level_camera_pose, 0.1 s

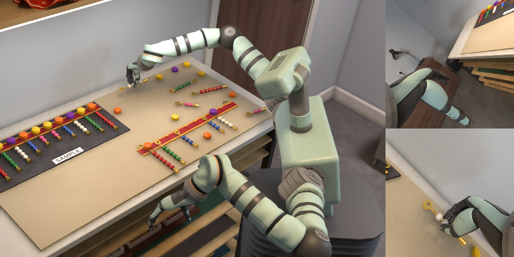R -129 1171 1776, 0 100 0, -66 0 75, 10, tips 13 28 104, 18 50 105, 3 51 106. L 35 1045 952, 0 100 0, 96 0 27, 81, tips 13 10 103, 18 -89 104, 3 -90 105. Base. Camera 1227, 5 61 79, 100 -9 0
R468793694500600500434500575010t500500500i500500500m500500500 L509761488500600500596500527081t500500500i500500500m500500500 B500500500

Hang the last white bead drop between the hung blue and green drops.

R475790682500600500452500588000t501515495i499490497m500494498
